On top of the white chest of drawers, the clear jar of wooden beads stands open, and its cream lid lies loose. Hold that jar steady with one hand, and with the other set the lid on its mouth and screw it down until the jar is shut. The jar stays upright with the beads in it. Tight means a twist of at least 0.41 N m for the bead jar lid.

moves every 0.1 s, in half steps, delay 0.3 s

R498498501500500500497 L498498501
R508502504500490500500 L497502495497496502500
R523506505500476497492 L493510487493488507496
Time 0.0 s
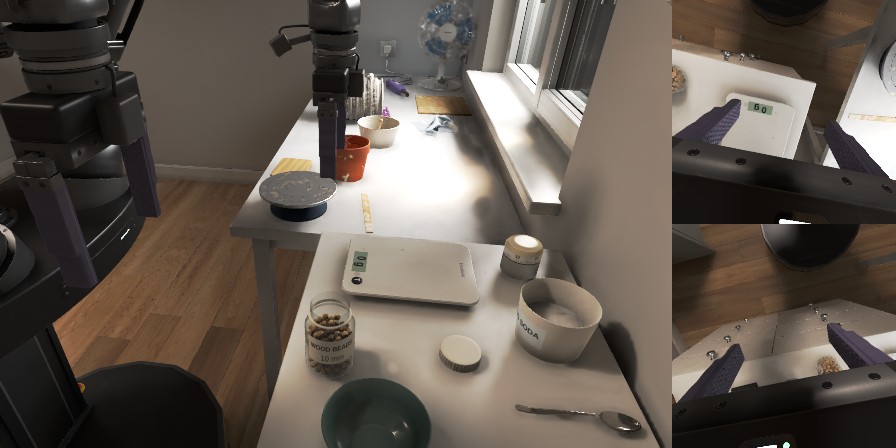C531 R448562342500600500514500599110e365483356 L500574423500600500514500599110e423496456

R546512509499458496500 L493518476487478512500
R565516512498440494494 L490522465480468517500
R575520515497430492500 L490520458478464521500
R576520517497428492495 L490518455476464522496
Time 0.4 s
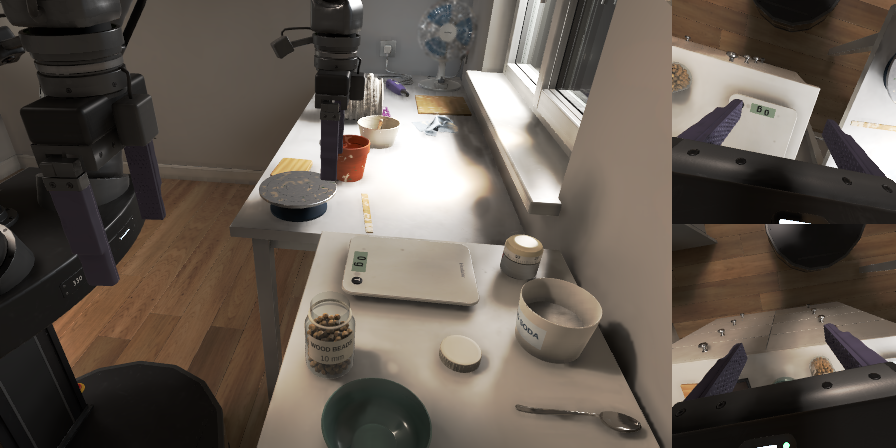C531 R452563343501600500501500600102e366484352 L500576421496600496507504600106e424496455

R577520518497428492500e574546442 L489516454476464522500
R577520518494428492494e571532479 L489514454476464522497
R576518520494428492500e566524497 L491510453475464520500
R574518518493428493495e563522506 L491510453475464520500
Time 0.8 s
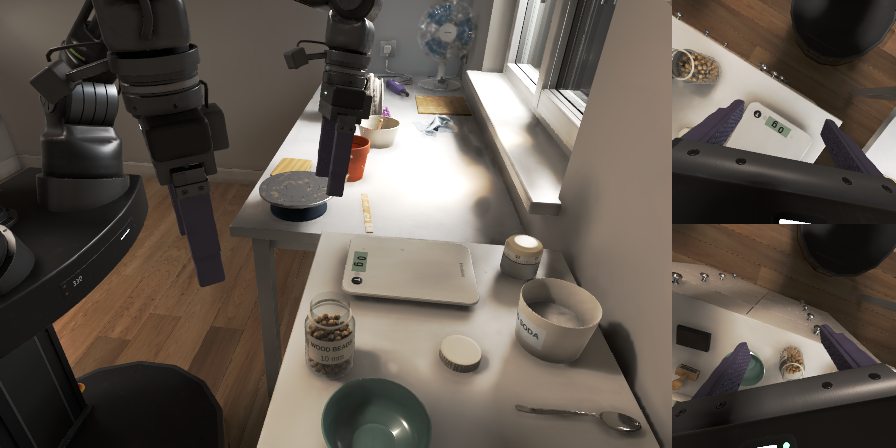C531 R468567346505600500451502587091e380494328 L498581412485596477479519596102e429500455

R575520515491430491500e561522513 L491510453476464522500
R575520515491430491500e557520518 L492510454476464522497
R575520515490428493500e556520524 L492510451478464521500
R575520515489428491500e558526522 L493510453477462519500
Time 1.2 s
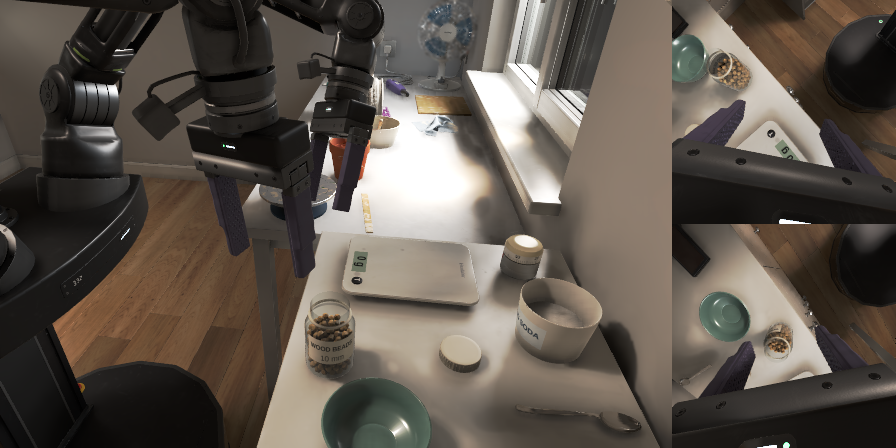C531 R486572350510600500413509548080e396500326 L496584401479587455450530581099e432503457

R575522515489430491500e555530522 L495510455477462519500
R575522515489430491497e555534522 L496510456476464522500
R577524514487430492497 L497516458476464522500
R575526512486430490500e555542525 L497518458477464519500
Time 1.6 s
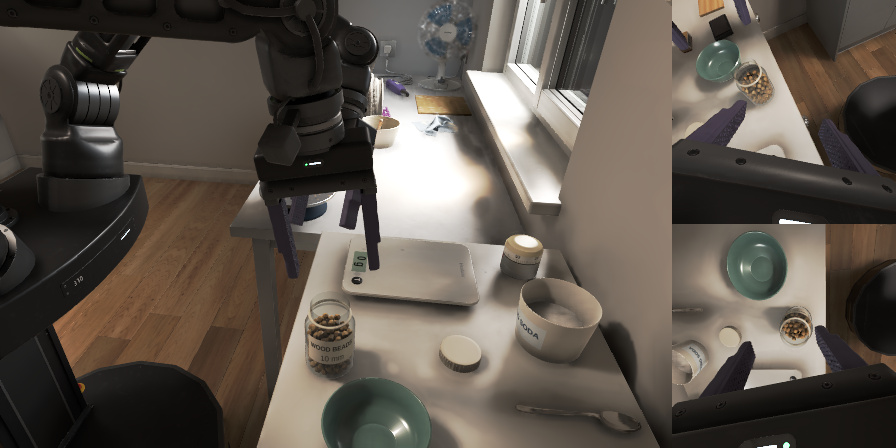C531 R503578354515599499401515495080e409506330 L495586390482574435425532558096e433504459

R573528512484430492500e549542531 L496520461477464519500
R570528511484430492500 L497522465476464522500
R570534511484430492500 L501528470476464522500
R570536511483430490500 L503530473477464519500
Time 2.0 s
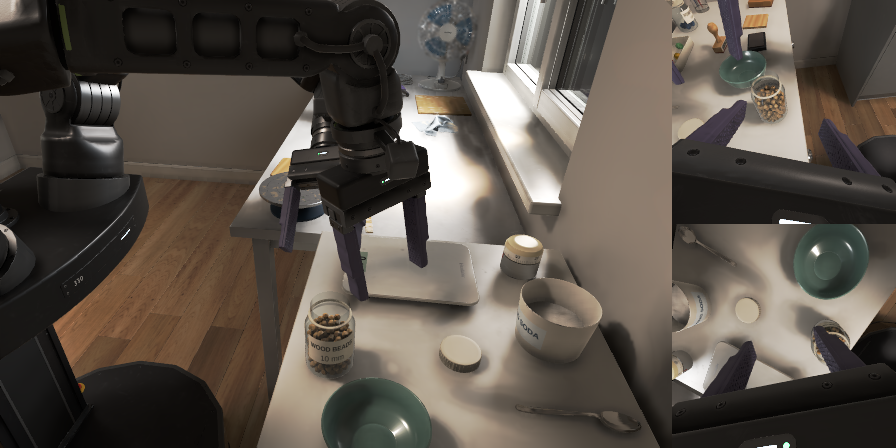C531 R520584357520598499419516443077e422515335 L495590380491559420408525529096e434504462

R563538509481434491500 L503530480478466518500
R553540506483440493500 L502530486481468518500
R538536502485452493500 L503526490483474514500
R526528499489464495500 L503518493488480511500
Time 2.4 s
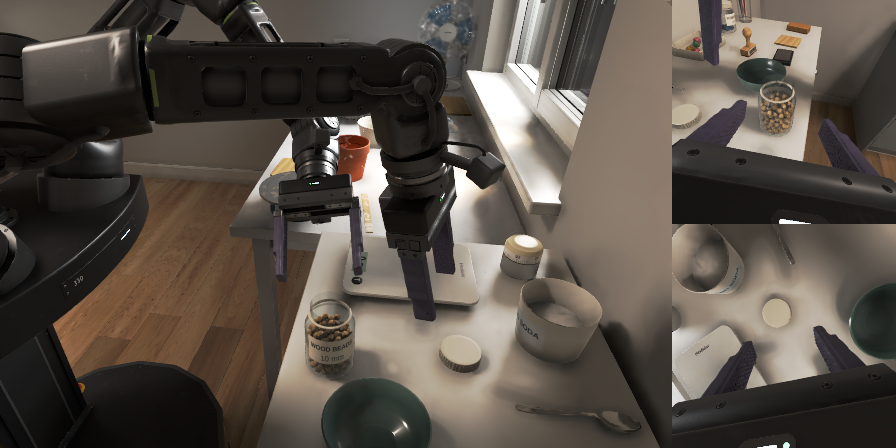C531 R535593360525597499461509409077e433527343 L496597374506544410401512499096e438508466

R514516500495478496500 L500510497492488506500
R504506499498492497500
R499498498
L497496500500500500500
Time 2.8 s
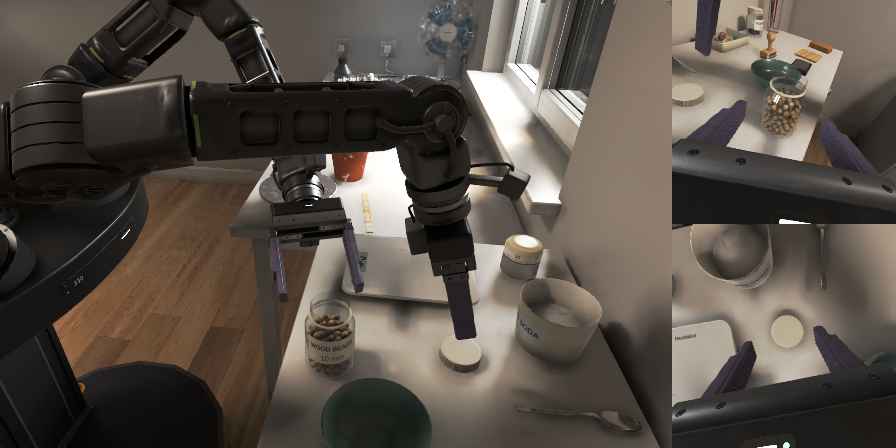C531 R543601361528596499493501400077e439537350 L497602372519535408402501480096e442512468

hold
hold
hold
R496496501 L497496500
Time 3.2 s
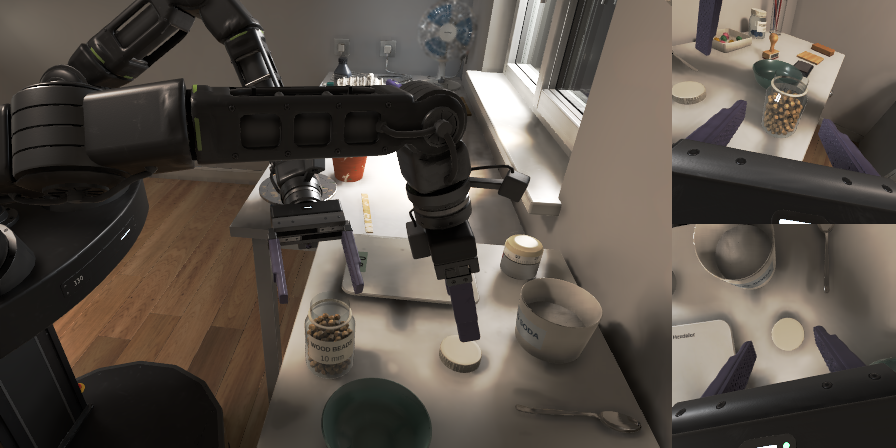C531 R543601361529596498495500400077e439538350 L497602372520534408402500479096e442513469

hold
R494496499 L496498498
hold
hold
R502524499 L503510473
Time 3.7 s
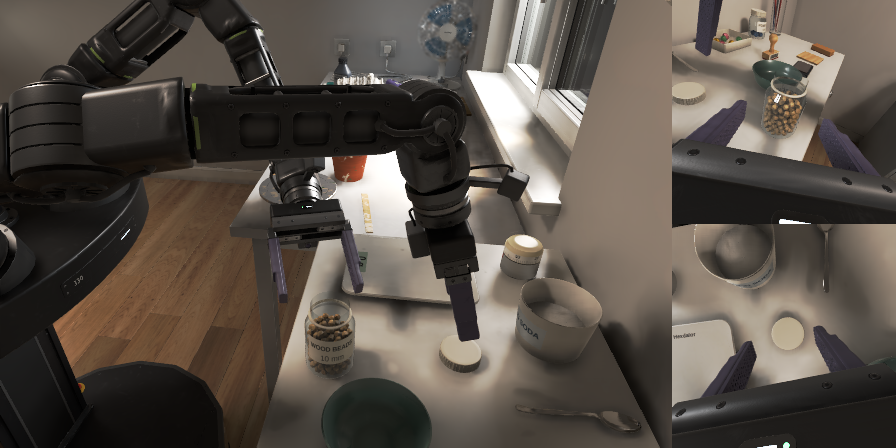C531 R543601361529596498495500400077e439537349 L497602372519534408402500479096e442513469

R506550498 L510524446
R509564496 L515530428
R508564497500498500489 L516530427500498500482e523540446
R504552499 L510522439
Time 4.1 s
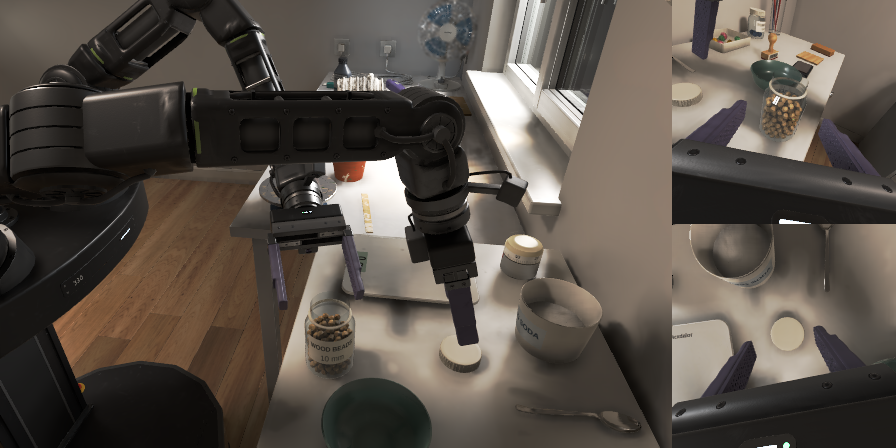C531 R543604361529596498495500400077e439538349 L497604367519534408402500480096e443514467

R502536499 L506514457
R500518500 L504506478
hold
hold
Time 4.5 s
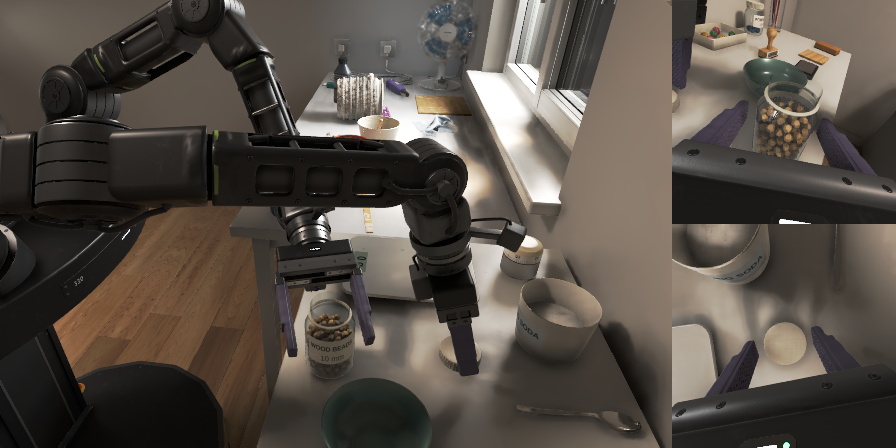C531 R545617360529596499496500400067e442545350 L500610353519534408402500479086e448522457

R497496502499500498460 L498498501500500500460
R496498501499500498460 L498498501500500500460
R497498500500500500460 L498498501502500499460
R497498500500500500490 L498498501502500499490
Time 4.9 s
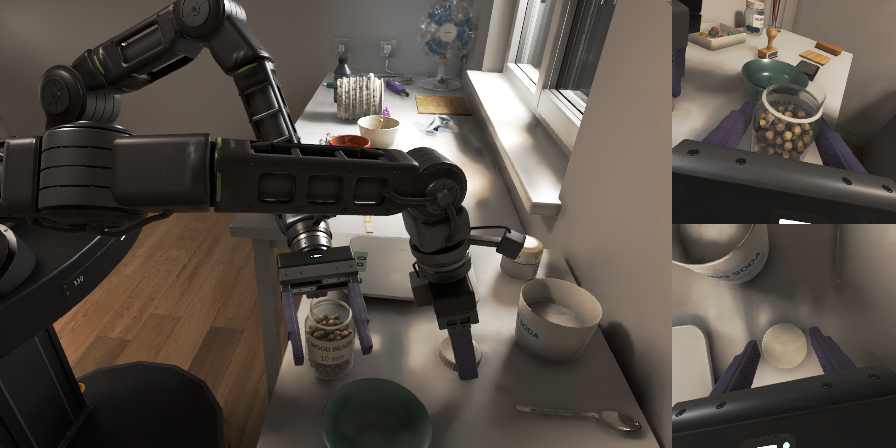C531 R546619360529596499496500400062e442547351 L501611351520534408402500479074e449524455

R497498502500500500490 L498498501500500500490
R497498500500500500490 L498498501500500500490
hold
R497498502
